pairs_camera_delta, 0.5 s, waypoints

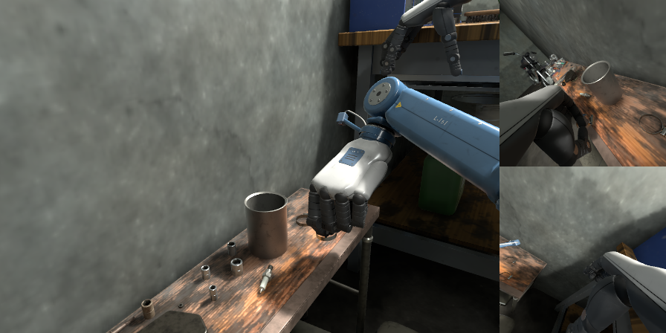R 422 -245 818, 7 93 37, -73 -20 65, 136, tips 21 -15 175, 30 148 177, 6 149 178, -18 150 173, -40 147 146. L 169 136 655, 4 94 34, 81 -23 54, 0, tips 24 -56 154, 27 -74 157, 9 -63 90, -14 -59 80, -31 -59 73. Camera 909, -7 -93 -37

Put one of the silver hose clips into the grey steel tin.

R: position x=+0 y=+0 z=+0 rotation rx=+0.1 ry=+0.0 rz=+0.0 | L: position x=-33 y=-84 z=-25 rotation rx=+4.7 ry=+19.9 rz=-2.5 thumb thumb_x=+2 thumb_y=-9 thumb_z=-5 index index_x=+2 index_y=+9 index_z=-5 middle middle_x=+0 middle_y=-1 middle_z=-1 ring ring_x=+0 ring_y=-1 ring_z=-1 little little_x=+1 little_y=+0 little_z=+0
